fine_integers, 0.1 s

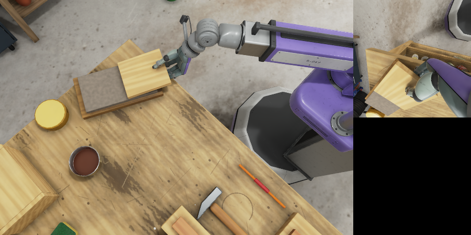R 551 482 73, 44 85 -27, -13 -24 -96, 17, tips 15 35 122, 23 67 123, 3 67 121, -12 69 119, -28 76 107. Camera 186 768 999, 19 -21 -96, -71 -70 1
55123,48154,7295,-18077,4448,-3314,1722,1478,3480,12248,2308,6691,12273,335,6713,12133,-1232,6873,11949,-2768,7614,10746

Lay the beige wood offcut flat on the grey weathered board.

55271,48499,6419,-19118,4693,-3152,1682,1496,3489,12229,2295,6591,12241,347,6616,12068,-1231,6990,11948,-2768,7815,10746
